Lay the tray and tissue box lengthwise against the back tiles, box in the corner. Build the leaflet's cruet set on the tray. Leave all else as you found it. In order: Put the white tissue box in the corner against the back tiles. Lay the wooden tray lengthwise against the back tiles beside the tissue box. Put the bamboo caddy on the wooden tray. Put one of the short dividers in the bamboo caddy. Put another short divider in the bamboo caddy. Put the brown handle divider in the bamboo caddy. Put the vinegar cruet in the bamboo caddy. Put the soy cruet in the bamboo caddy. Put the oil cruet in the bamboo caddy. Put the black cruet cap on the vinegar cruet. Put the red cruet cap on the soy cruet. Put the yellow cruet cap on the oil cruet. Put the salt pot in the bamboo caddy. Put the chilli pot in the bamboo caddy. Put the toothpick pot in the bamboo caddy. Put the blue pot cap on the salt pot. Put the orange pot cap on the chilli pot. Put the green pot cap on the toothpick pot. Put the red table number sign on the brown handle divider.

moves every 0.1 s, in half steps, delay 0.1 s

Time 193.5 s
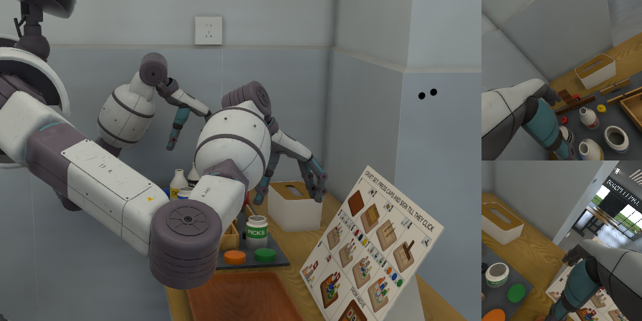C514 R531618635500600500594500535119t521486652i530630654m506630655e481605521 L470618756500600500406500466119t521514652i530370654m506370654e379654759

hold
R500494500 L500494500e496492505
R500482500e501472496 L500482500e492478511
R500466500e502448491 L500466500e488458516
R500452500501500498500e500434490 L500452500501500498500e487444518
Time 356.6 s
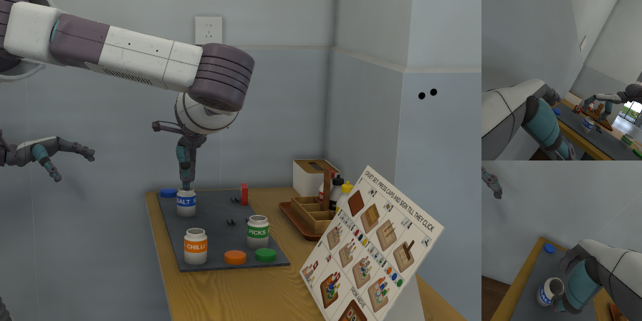C514 R467638732500600505497495600059t521518653i534598654m509598654e493546599 L383632743584538462451529418119t521514652i530370654m506370654e218609703

R498534500i500495500m500495500
R498522500t500503500i500495500m500495500 L500500500
R498510500502500500500t500503500i500495500m500495500
Rt500498500i500495500m500495500
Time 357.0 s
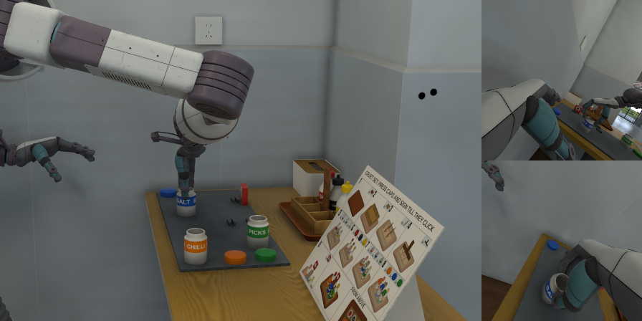C514 R466645732499600505497495600047t521524653i534591654m509591654e492550600 L383632743584538462451529418119t521514652i530370654m506370654e218609703

Ri500495500m500495500
R500502500i500496500m500495500
Ri500496500m500501500
Ri500496500m500501500
Ri500496500
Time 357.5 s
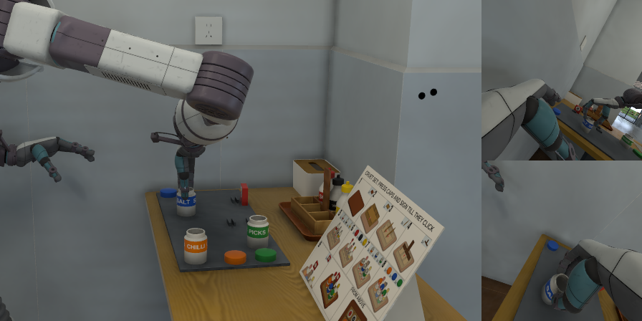C514 R466645732499600506497494600043t521522653i534585654m509586655e492551599 L383633743584538462451529418119t521514652i530370654m506370654e218609703

Rt500502500i499500500m500499500
R500498500t501507499i499498499m500497499
R500496500
R504494499t500506500i500497499m500497499
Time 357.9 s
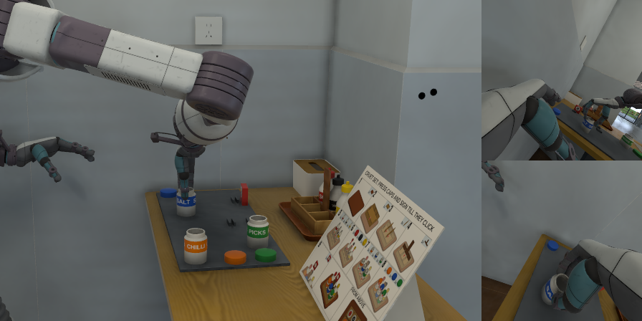C514 R466645732499600506497494600042t521523653i533583655m509587654e492551599 L383633743584538462450529418119t521514652i530370654m506370654e218609703

R516484499
R537474496t500504500i500497500m500496500
R570472493500498500500t500506499i500496499m500495499
R597478490t500507499e505454493
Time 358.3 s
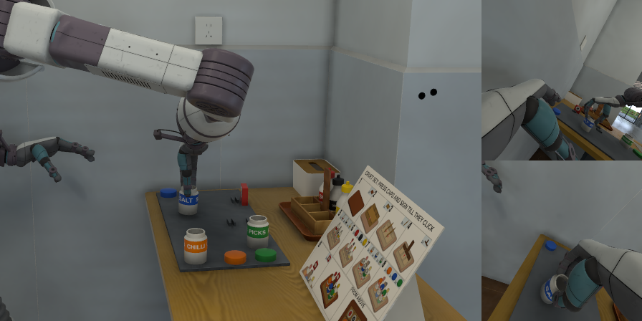C514 R468643732499600506497494600038t521525653i534582654m509586654e492548598 L383633743584538462450529418119t521514652i530370654m506370654e218609703

R613482490500496500500t500509499i499495499m499494498
R615482489500496500500t500510499
R614486486t500511498m499493498
R613484488500496500500t501513498i500494499m500492498
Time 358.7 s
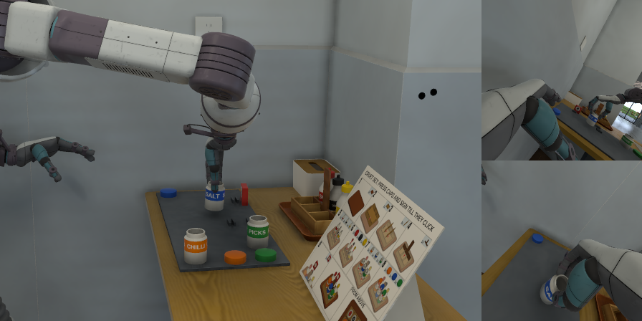C514 R487638730499600506495494600036t521526653i534580654m509585654e493540597 L383632743584538463451529418119t521514652i530370654m506370654e218609703

R615484489t501514498
R615484489498496500500t501515497i499493498m500491497
R614484486e502508512
R613484488500498500500t501516497i499493498m500490496e505508521
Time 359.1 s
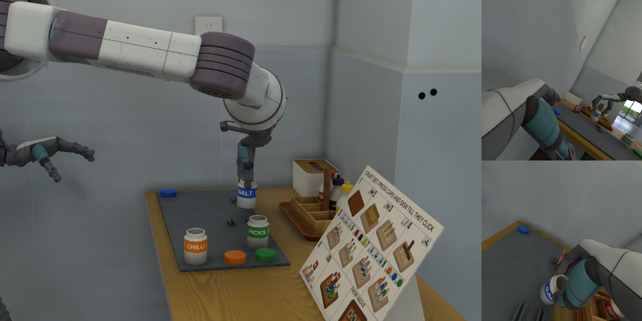C514 R512635728499600506492494600035t521526653i534580654m509585655e493541597 L383632743584538463451529418119t521514652i530370654m506370654e218609703

R615484489500498498500t501517496m500489496e506510527
R613486488500496498500t502518496i499492498e507514534
R613486488e506514539
R609484490500498498500t502520496i498491498m499488496e508514548
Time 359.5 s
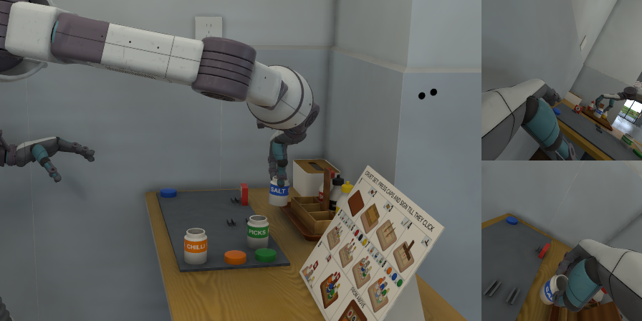C514 R535632725499600506490494599035t521527653i534580654m510585655e494543602 L383633743584538463451529418119t521514652i530370654m506370654e218609703

R593486491500498498500e508512548
R570494493t502521495m499487495
R539504496
R514510498498500498500
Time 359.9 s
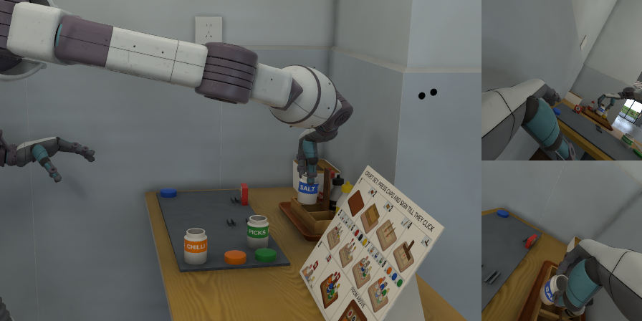C514 R554630724499600506489494599035t521527653i533580655m509585655e495546611 L383633743584538462450529418119t521514652i530370654m506370654e218609703

R500514498
R498510500
R500506500
R500504500
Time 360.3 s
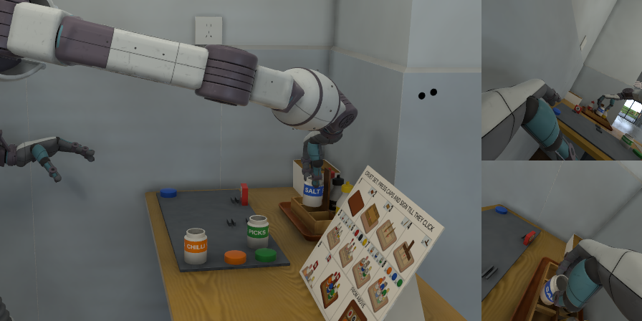C514 R556631723499600506489494599035t521527653i533580655m509585655e495547612 L383633743584538462450529418119t521514652i530370654m506370654e218609703

R500502500
hold
hold
hold
R507512507
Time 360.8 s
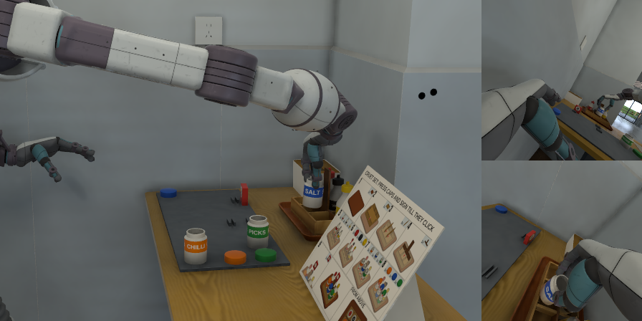C514 R556632723500600505489494599035t521527653i533580655m509585655e495547612 L383633743584538462450529418119t521514652i530370654m506370654e218609703

R514526512
R513544510
R508550503500500500500
R500544500e497520516
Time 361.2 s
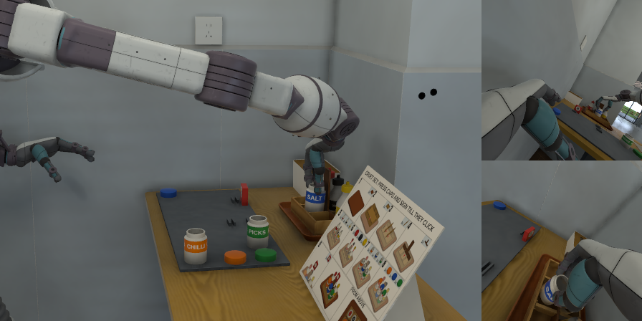C514 R558638725499600505488495599035t521527653i533580655m509585655e495551617 L383633743584538462451529418119t521514652i530370654m506370654e218609703

R498532498e498512510
R500512500e501504506
hold
hold
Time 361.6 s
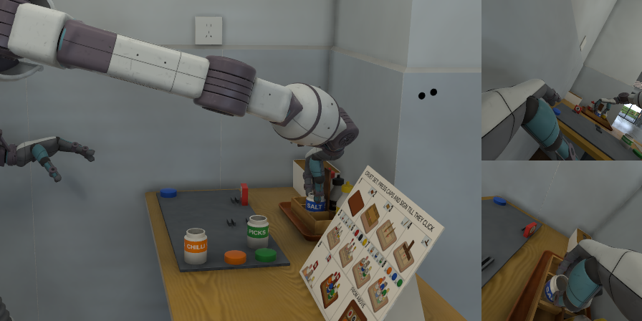C514 R558643725499600506488494599035t521527653i533580655m509585655e494554619 L383632743584538462450529418119t521514652i530370654m506370654e218609703

hold
hold
hold
Rt501512498i500495498m500492497
R500500500t500501500i500499500m500499500
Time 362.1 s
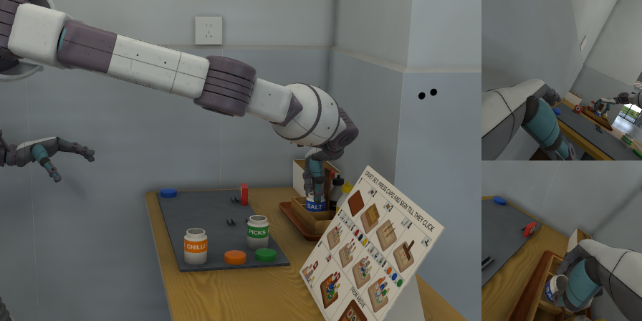C514 R558644725499600506488494599035t521527653i533580655m509585655e494554619 L383633743584538462451529418119t521514652i530370654m506370654e218609703

Rt500499500i500501500m500501500
R500496500
R500474500t500499500i500501500m500502500
R495450495i500501500
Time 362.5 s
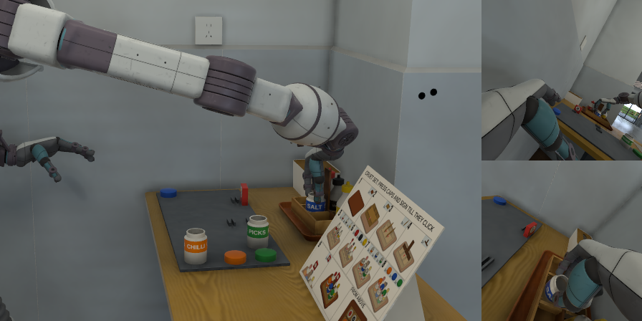C514 R558643725499600505488495599038t521525653i534581655m509586655e494554619 L383633743584538462450529418119t521514652i530370654m506370654e218609703

R472446473500498500500t500496500i500505500m500505500
R444466444500496502500t500493500i500511500m500508500e495466410
R424490423500494502500t501491500i500515500m500511500e486470390
R417496415502494502500i500512500m500508499e478474387
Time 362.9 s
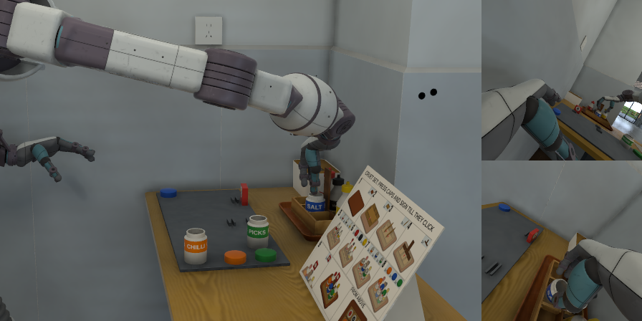C514 R555636722500600505488495599043t520523653i534584655m509589655e494548608 L383633744584538462451529418119t521514652i530370654m506370654e218609703

R413502413502494502500t501497500e472478388
R413504415500494502500t500501500e468480396
R413506415500494502500e466480401
R413502415500494502500e461478404
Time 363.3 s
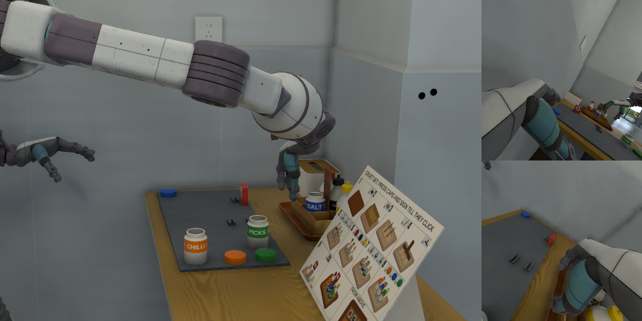C514 R536635703499600505484495598061t521516653i534598655m509598654e490543586 L383633743584538462450529418119t521514652i530370654m506370654e218609703

R413504413500494502500e457478406
R411506412500494502500e454476409
R413504415500494502500
R413504415500494502500
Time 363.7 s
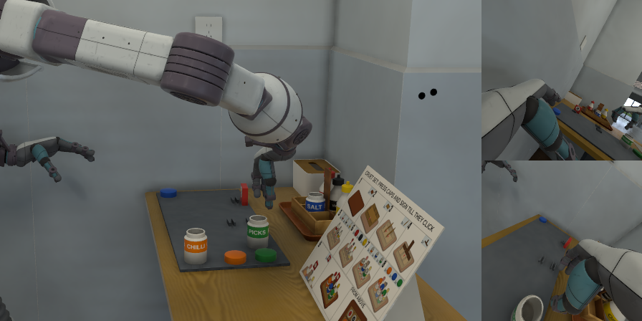C514 R519635686500600505480495598060t521517653i534598655m509598654e481538567 L383633743584538462450529418119t521514652i530370654m506370654e218609703

R414502417500494502500
R413504415500494502500
R413502415500494502500
R415502415500494502500
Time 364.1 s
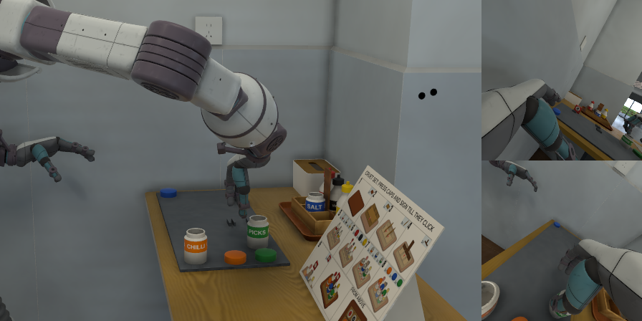C514 R504636671499600505476495597060t521517653i534598655m509598654e471533551 L383632743584538462450529418119t521514652i530370654m506370654e218609703

R416502417500494502500
R420504422500494502500
R433504436e449472453
R451502453
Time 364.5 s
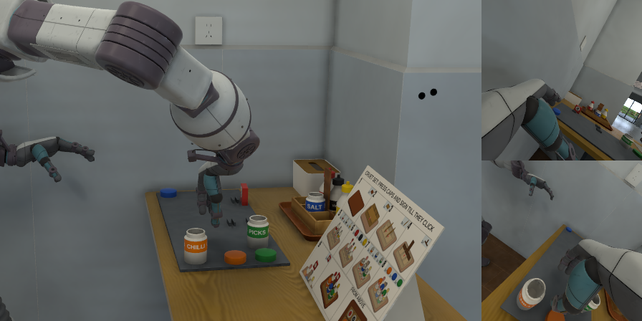C514 R486636653499600505472495596060t521517653i534598655m509598654e459525538 L383632743584538462450529418119t521514652i530370654m506370654e218609703

R476500476500498502500
R490504488
hold
hold
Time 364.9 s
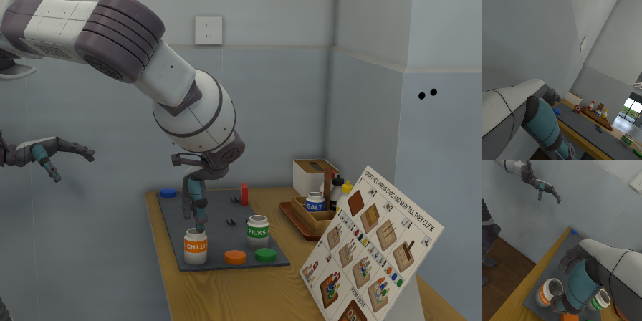C514 R479637646499600505471495596060t521517653i534598655m509598654e453523533 L382633743584538462451529418119t521514652i530370654m506370654e218608704

hold
hold
R498516498t500504500i500496500m500497500
R496532497t500505500i500495500m500495500
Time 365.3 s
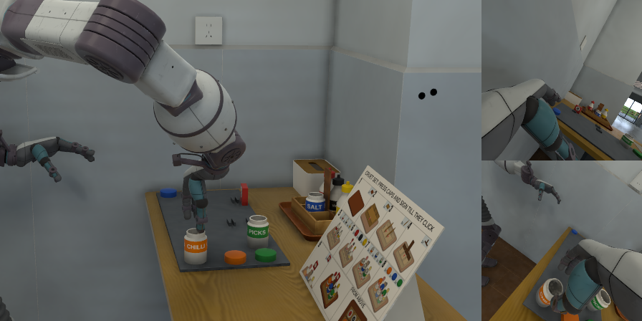C514 R479637646498600505471495596060t521517653i534598655m509598654e454523534 L383633743584538462450529418119t521514652i530370654m506370654e218608704

R496542497t500505500i500495500
R498536498500502500500t500504500i500494500m500495500
R500522498t500504500i500494500m500496500
R498510498i500494500m500496500
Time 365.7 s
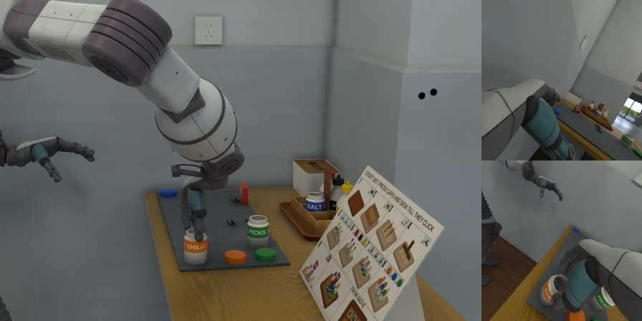C514 R478644646498600505471495596050t521522653i534592655m509593654e456524536 L383633743584538462450529418119t521514652i530370654m506370654e218608704

Rt500499500i500494500m500496500
Ri500494500m500496500
Ri500499499m500496500
Rm500496500
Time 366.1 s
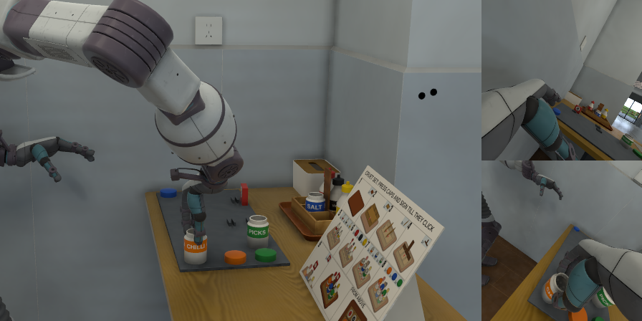C514 R478645645498600505472495596043t521523653i534585655m509588654e456524536 L383632743584538462451529418119t521514652i530370654m506370654e218608704

Rt500505500i499497500m500499500
R500500500t500507499i499495499m500499499
Ri500495500
R500498500t501507499i500495499m500497499
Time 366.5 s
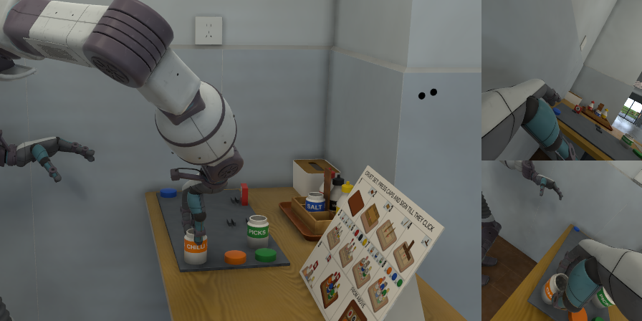C514 R478645645498600505472495596041t521524653i533584655m509587654e456524536 L383633743584538462451529418119t521514652i530370654m506370654e218608704

R500496500
R500492500
R500470500m500497500
R502444502t500507499i499495499
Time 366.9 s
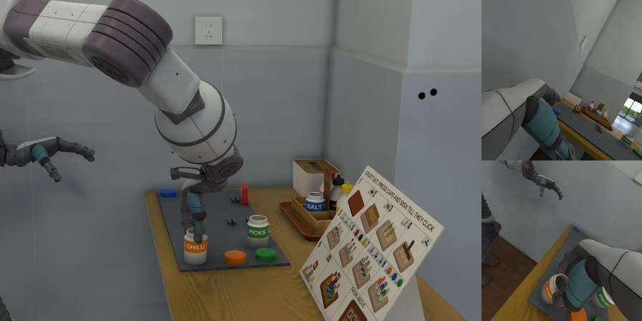C514 R478644645498600505472495596038t521526653i534583655m509586654e456524536 L383633743584538462450529418119t521514652i530370654m506370654e218608704

R510416512
R520402526t500509499i499494499m500496499
R541412549500504500500t501511499i499494499m500495499
R557436570500510500500
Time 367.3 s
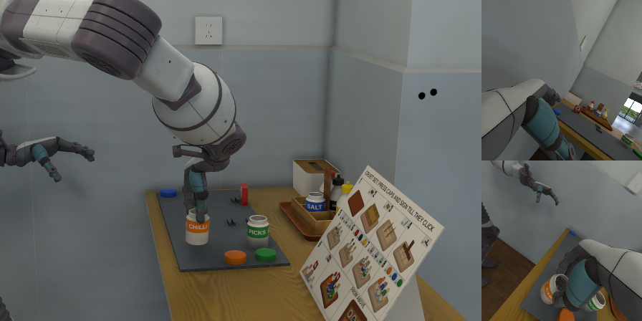C514 R480629647499600505472495596037t521526653i534582655m509586654e452521532 L383632743584538462451529418119t521514652i530370654m506370654e218608704

R571468589500514500500t501513498i499492498m500493498
R576486595500514500500t501515497i499491498m500492497
R576496595500512500500
R576498595500512498500t502517497i499491498m499491497
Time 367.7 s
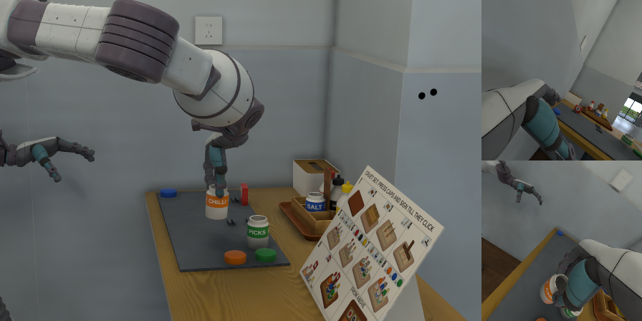C514 R490621661498600505478495597037t521526653i534581655m509585655e461525540 L383633743584538463451529418119t521514652i530370654m506370654e218608704

R576498595500512498500
R574498595500514498500t502518497i499490498m499490497
R576498595500514498500t502519496i498490497e558528580
R576500595500512498500e557522586
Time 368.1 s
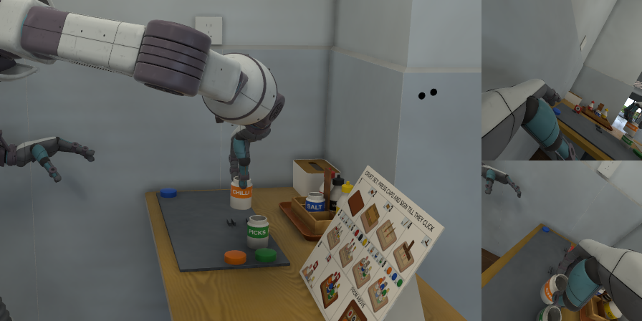C514 R505620680498600505486495599036t521526653i534581655m509585655e474533555 L383633743584538463451529418119t521514652i530370654m506370654e218608703

R576498595500512498500t502521495i498489497m500489496
R576496595500512498500
R576500594500514498500t502523495i499488497
R576500594501512496500e540516592
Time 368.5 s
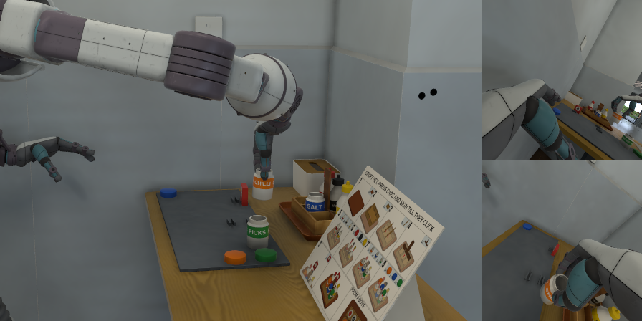C514 R522620701498600505496495600035t521527653i534581655m509585655e484538573 L383632743584538463451529418119t521514652i530370654m506370654e218609703

R576498595501512496500e537514595
R576498595501512496500e534512601
R576500595500514498500e530514604
R576500594500514498500e523512607
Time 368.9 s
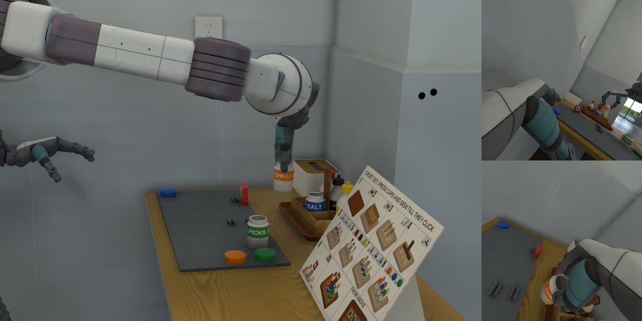C514 R535619718499600505503495600035t521527653i535580655m509585655e492542593 L383633743584538463451529418119t521514652i530370654m506370654e218609703

R572512591500512498500e519518608
R566526582501512496500e511522603
R544548556e506528576
R524556528e499528544
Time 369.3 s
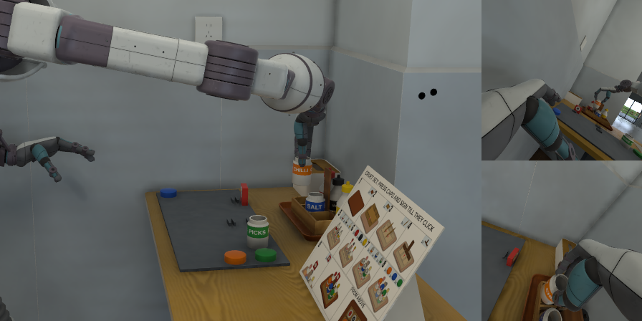C514 R549620737499600505512495599035t521527653i535580655m509585655e496545614 L383632743584538463451529418119t521514652i530370654m506370654e218609703

R508552503e497524518
R502534498e497516506
R500516498
R498516500
